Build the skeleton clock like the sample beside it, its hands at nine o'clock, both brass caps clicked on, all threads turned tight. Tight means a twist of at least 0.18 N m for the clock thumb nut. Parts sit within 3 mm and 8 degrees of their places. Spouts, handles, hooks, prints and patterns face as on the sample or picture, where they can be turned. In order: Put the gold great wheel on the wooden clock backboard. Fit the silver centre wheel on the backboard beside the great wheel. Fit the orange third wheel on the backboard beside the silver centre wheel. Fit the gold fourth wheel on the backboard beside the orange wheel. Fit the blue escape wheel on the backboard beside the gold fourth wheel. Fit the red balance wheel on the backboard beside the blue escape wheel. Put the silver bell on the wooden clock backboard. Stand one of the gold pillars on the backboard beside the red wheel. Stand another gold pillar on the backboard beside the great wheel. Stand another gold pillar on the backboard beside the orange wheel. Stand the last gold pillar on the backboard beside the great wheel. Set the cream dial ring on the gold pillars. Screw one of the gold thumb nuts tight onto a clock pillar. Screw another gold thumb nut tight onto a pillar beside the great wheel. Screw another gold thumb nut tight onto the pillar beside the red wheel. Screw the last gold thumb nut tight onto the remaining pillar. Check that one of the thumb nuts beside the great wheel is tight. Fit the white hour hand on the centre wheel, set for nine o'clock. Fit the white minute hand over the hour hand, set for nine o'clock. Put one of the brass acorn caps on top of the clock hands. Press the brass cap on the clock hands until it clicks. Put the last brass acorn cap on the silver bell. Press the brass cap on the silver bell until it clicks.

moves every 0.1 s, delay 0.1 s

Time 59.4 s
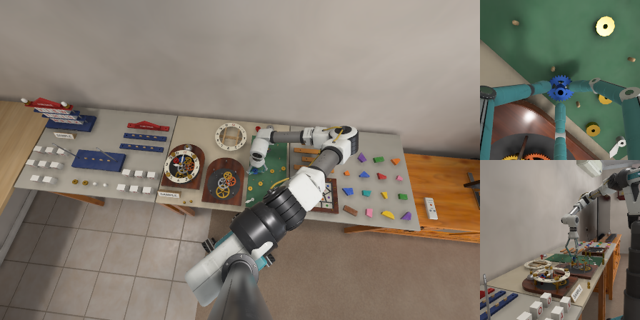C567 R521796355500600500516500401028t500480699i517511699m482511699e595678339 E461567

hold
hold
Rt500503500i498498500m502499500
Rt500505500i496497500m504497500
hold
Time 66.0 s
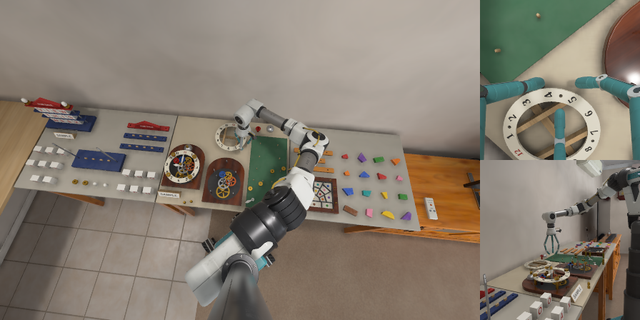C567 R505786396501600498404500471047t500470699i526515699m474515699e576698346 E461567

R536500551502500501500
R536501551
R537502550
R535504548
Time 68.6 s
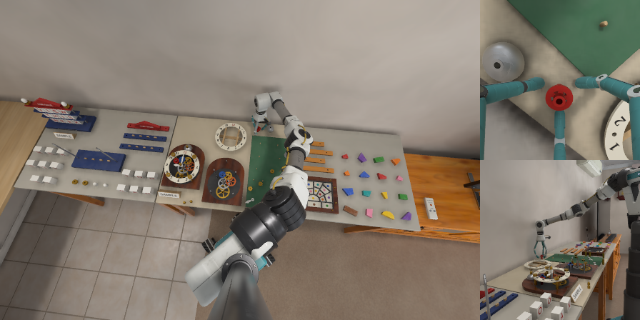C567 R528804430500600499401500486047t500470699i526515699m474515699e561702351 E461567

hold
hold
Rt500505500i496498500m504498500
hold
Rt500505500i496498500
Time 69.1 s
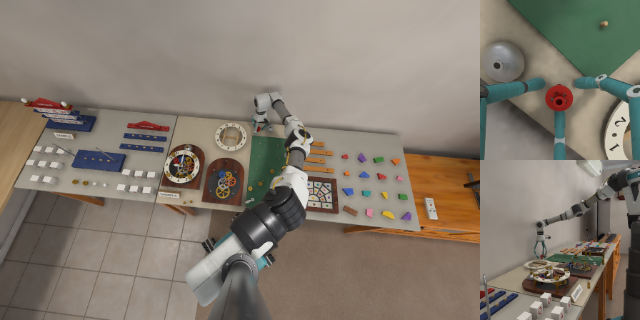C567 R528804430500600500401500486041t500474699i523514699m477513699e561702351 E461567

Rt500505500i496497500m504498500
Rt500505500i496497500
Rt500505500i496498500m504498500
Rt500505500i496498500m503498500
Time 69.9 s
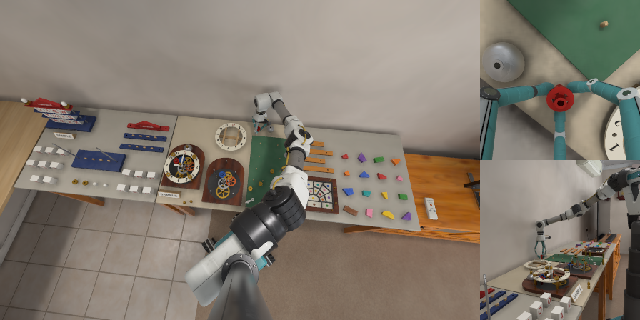C567 R528804430500600500401500486019t500486699i514508699m484509699e561701351 E461567

Rt500505500i496498500m503498500
Rt500505500i496498500m503498500
Rt500499500i500499500m500501500
Rt500503499i495497498m505498499
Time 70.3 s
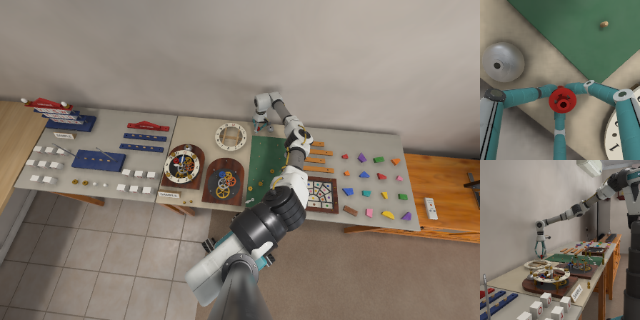C567 R528804430500600500401500486013t500490700i511507700m486508699e561702351 E461567

Rt500505498i493496497m507496498
Ri493496497
hold
hold
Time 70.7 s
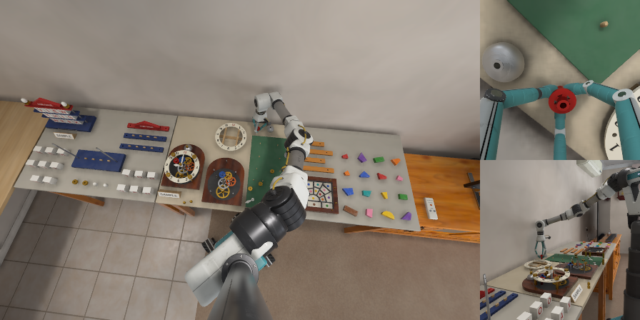C567 R528804430500600500401500486011t500491699i510506699m487507699e561702351 E461567

R499490498t500508497i490494496m511494496
R497483495501498500500t500511496i486492494m515492494
R489476484501494500500
R479475471500491500500i486492494
R470477459500488500500m514491494
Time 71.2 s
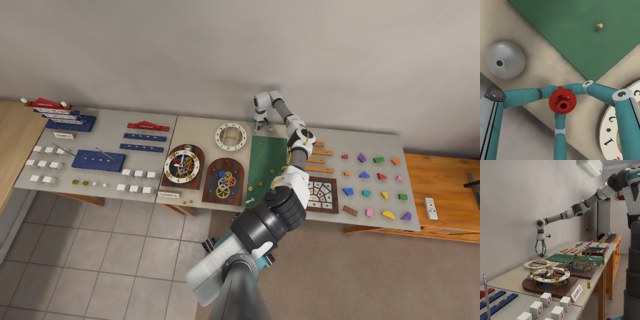C567 R526798427500600501402500482009t500492698i509505698m488507699e567699350 E461567

R464481453500486501500
R462485449499484501500
R461487448499483500500
R461489448499482500500
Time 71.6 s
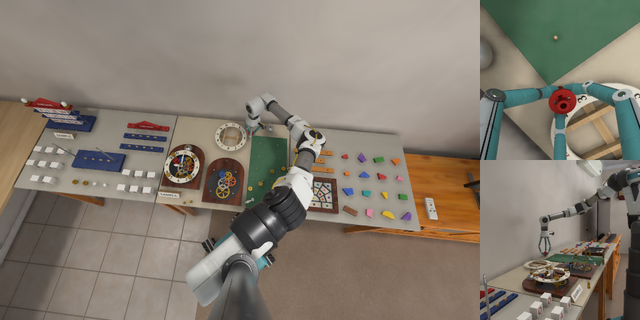C567 R515793413500600501405500467009t500492698i509505698m488507699e573698348 E461567

R461489448499481500500
R461489448499481500500
R461489448499481500500
R460490448499481501500
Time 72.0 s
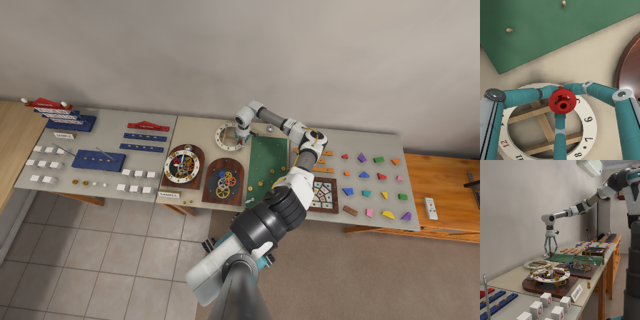C567 R499789393500600500417501444009t500492698i509505698m488507699e573698347 E461567

R461490449500481501500
R461490449500482500500
R461490448500482500500
R461490448499483500500i486493495m515492494
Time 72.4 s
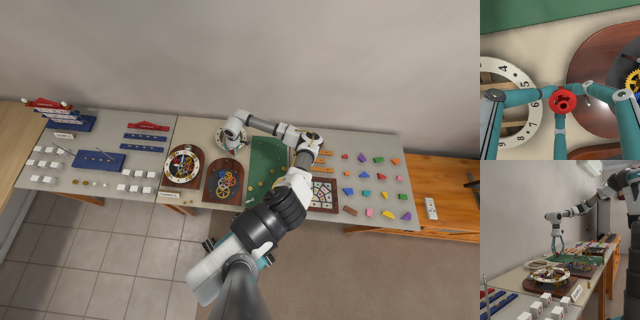C567 R485786375500600501432500426009t500492698i509505698m488507699e568702348 E461567

R461490448499483500500
R461493449499484500500
R463496451499485500500
R470501460500488500500
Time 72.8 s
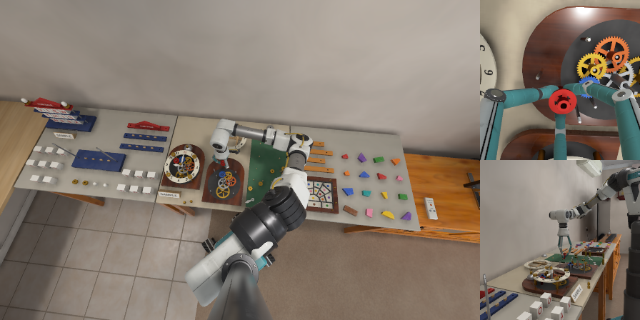C567 R473783359500600500447500415009t500492698i509505699m488507699e561707348 E461567

R478506471500491500500
R487506482
R494504490500497501500
R498501495
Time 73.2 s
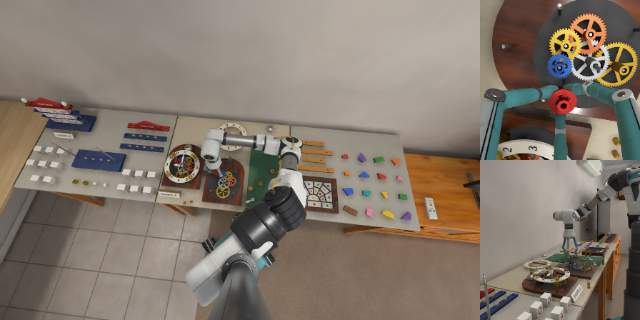C567 R464785347500600500458500409009t500492698i509505699m488507699e553712348 E461567

hold
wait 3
R500499499
hold
Ri485494495
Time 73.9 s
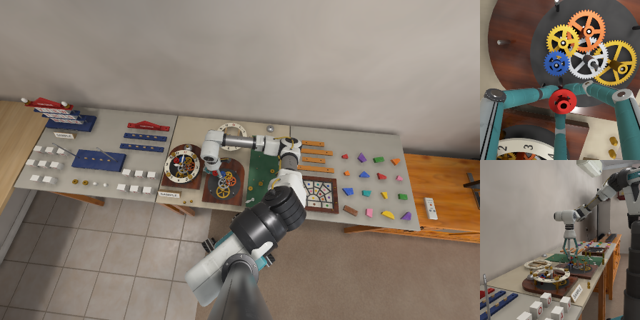C567 R464785347499600500459499409009t500492698i509505699m488507699e554712348 E461567

R500499499
hold
hold
R500502500497499499500
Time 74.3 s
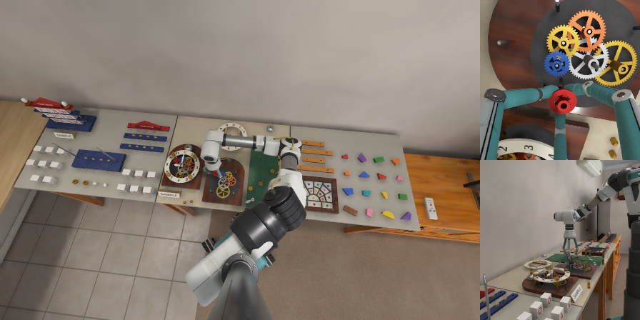C567 R464786347499600500459499409009t500492698i509506699m488507699e554712348 E461567

R500505501494498500500
R500506501494498500500
R500506500496499500500
R501506499
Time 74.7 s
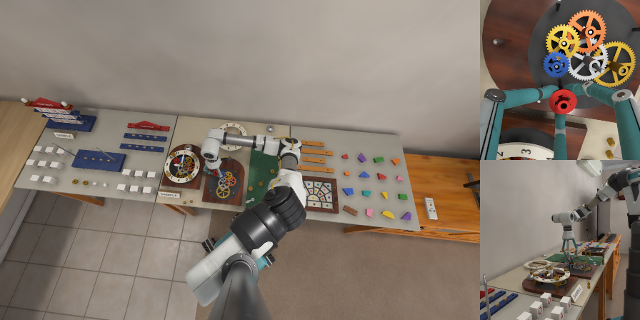C567 R464788347500600493461494408009t500492698i509506699m488507699e553712347 E461567

R500507498
R500511499
R500514499
R500514499
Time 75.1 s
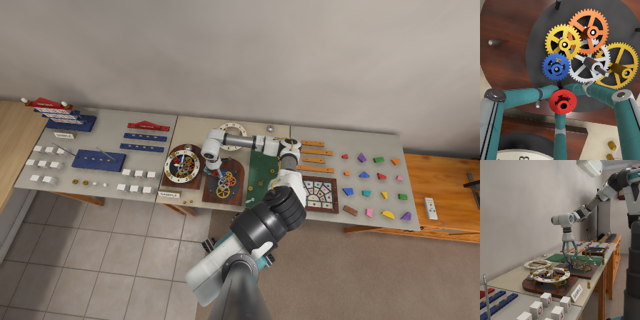C567 R464791347500600493461493408009t500492698i509506699m488507699e553713347 E461567

R500511499
R500506499
hold
hold
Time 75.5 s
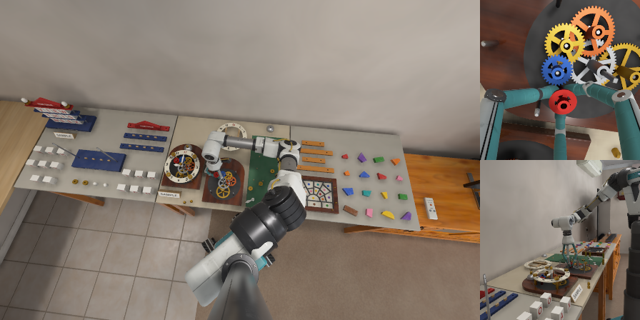C567 R464795347500600493461493408009t500492698i509506699m488507699e553715346 E461567

hold
R500499498t500504498i493496497m508496497
Rt500501500i500500501m500500501
Rt500499500i501501500m499500500
R499499499t500498500i501501500m499501500
Rt500498500i501501499m499501499
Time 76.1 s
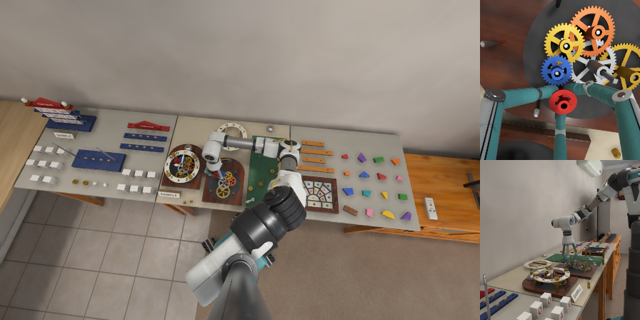C567 R464795347500600493461493408012t500491699i510507700m486508700e553715346 E461567

Rt500497500i502501500m498501500
Rt500490500i507504500m493504500
Rt500484500i512506500m488506500
Rt500487501
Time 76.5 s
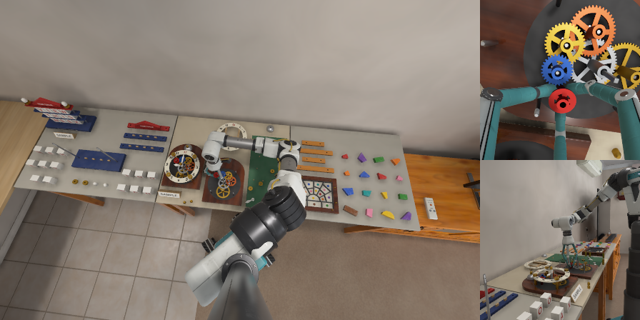C567 R464795347500600493461493408020t500486699i513509699m484510699e553715346 E461567

Rt500493501i507503500m494503500
Rm499501500
Rt500499500i504501500m502499500
Ri504501501
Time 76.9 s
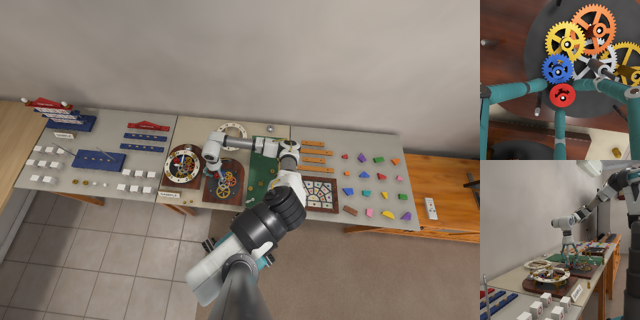C567 R464795347500600493461493408042t500473700i522514699m475515699e553715346 E461567

hold
Ri504501501
hold
R501497498i503500500
R501494498
R501490499
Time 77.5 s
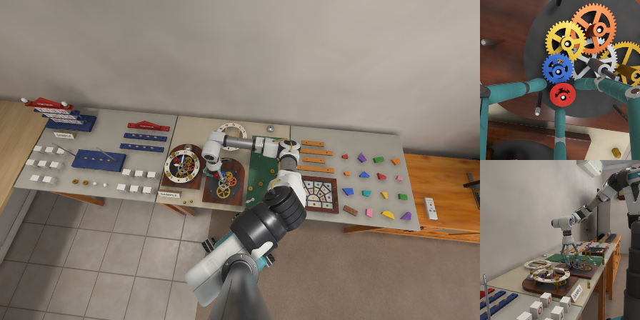C567 R464795347500600493461493408043t500473699i523514700m476514699e553715346 E461567

R500489499i503499500
R500491499
R500494499
R500497499
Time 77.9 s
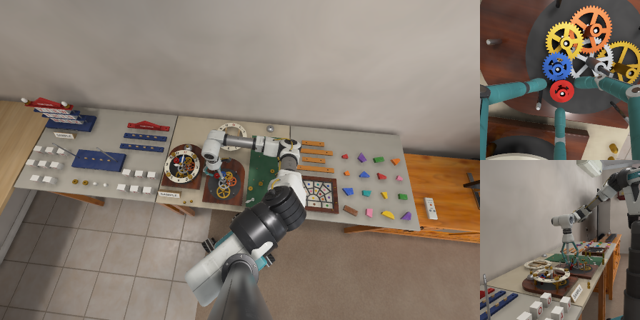C567 R464792347500600493461493408043t500473699i525514700m476514699e553714347 E461567

hold
Ri499500500
hold
R502493501500496500500t500494500i505503500m495503500
R506483505500489500500t500488500i509506500m490506500
R516477516500478500500t500488500i511507500m490506500
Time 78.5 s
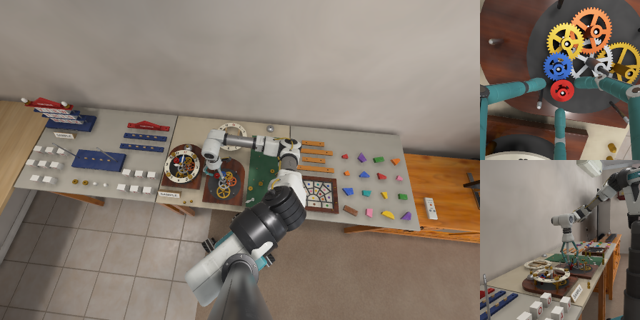C567 R465790348500600493466493406053t500467700i528516700m471517699e554712347 E461567

R529478528500467500500
R539485538500458501500i503502500
R544492543500453501500
R545497544500450500500i499500500
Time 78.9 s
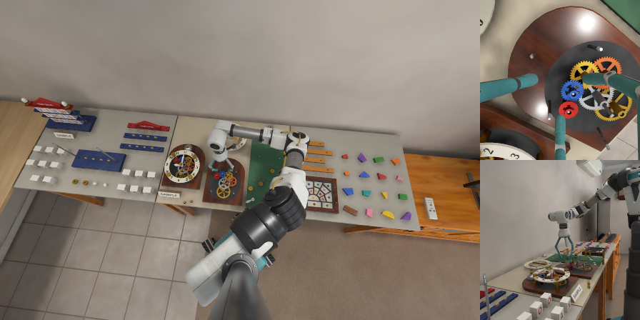C567 R478784360503600493512493401068t500460699i536521700m465520699e563702351 E461567

R544500544500449500500
R543502542500448500500
R543502542500448501500
R542502541500447501500
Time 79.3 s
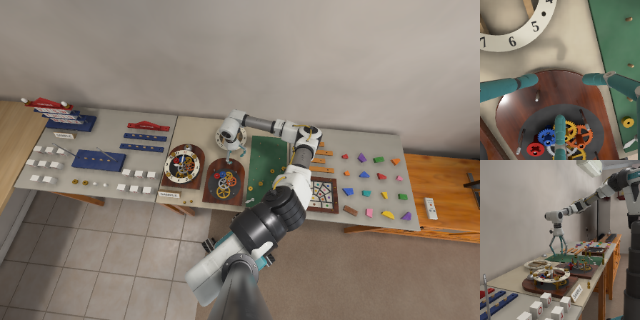C567 R491785375505600495563493422068t500460699i535521700m465520699e570695351 E461567

R542503540500447500500
R541503539500448500500
R541502539500448500500
R542502540501448500500
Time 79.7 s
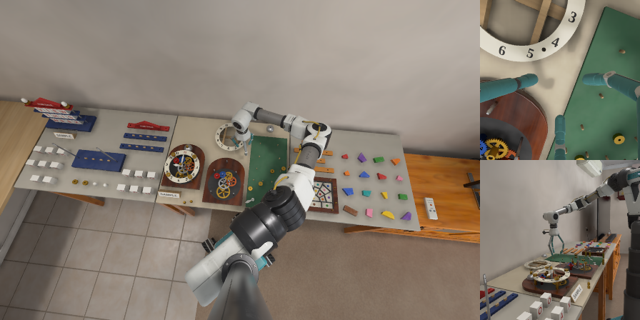C567 R506786390507600499597493476068t500460699i535521700m465520699e576688351 E461567

R542502540500447500500
R542502540500447500500
R543502541500447500500
R544502542500448500500
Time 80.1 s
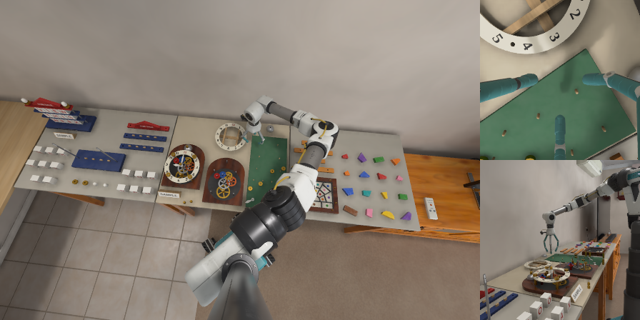C567 R523788407506600503588494548068t500460699i535521700m465520699e582682349 E461567

R546503544500448500500
R546504544500449500500
R546506544501451500500
R541509539501457500500
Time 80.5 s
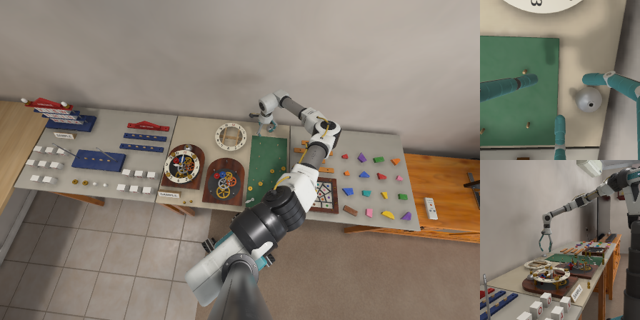C567 R540790424502600505543494590068t500460699i535521700m465520699e582682349 E461567

R534511532501465500500
R522510520501476499500
R511506510
R503501502
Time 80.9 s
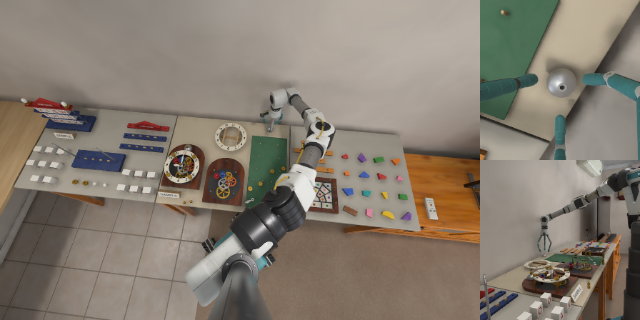C567 R549794433501600506511494599068t500460699i535521700m465520699e577686350 E461567

R500498499500499500500
hold
hold
R499498498
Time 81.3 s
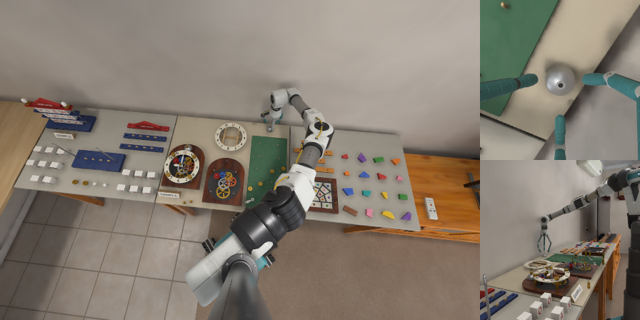C567 R549794433501600506510494599068t500460699i535521700m465520699e577686350 E461567

hold
hold
R499497498
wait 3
R499504491497500500500t500497500i502501500m497501500
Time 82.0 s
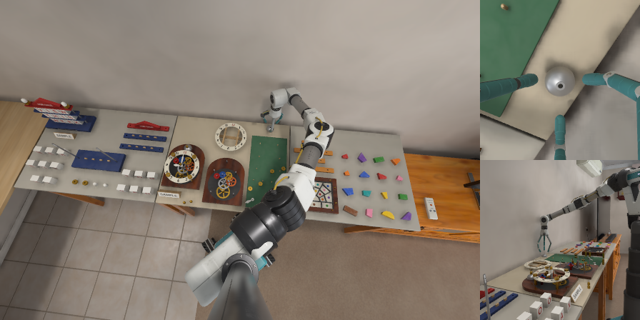C567 R549794433501600506510494599068t500460699i535521700m465520699e577686350 E461567

R499512486494500501500i503501500m497502500
R499521486
R499525492497500500500t500499500
R500522496
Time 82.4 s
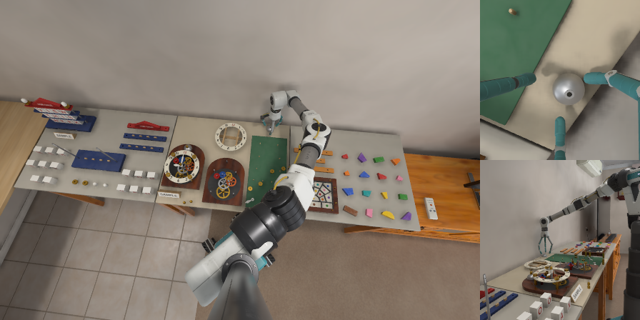C567 R549800429500600500510500599074t500457699i538522700m463522699e574690351 E461567

R500516498
hold
hold
R500499498
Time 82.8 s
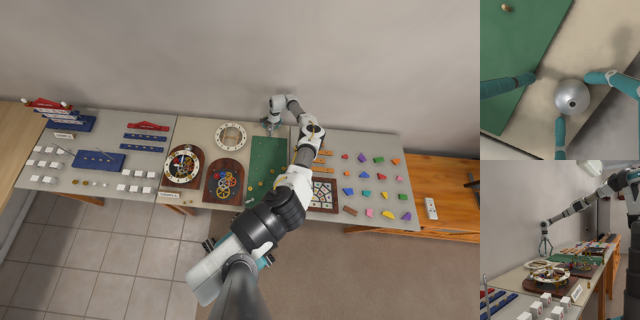C567 R549805429500600500510500599074t500457699i538522700m463522699e571692351 E461567

hold
hold
Ri494497500m505497500
Ri497498501m502498501
Ri497498501m503498501
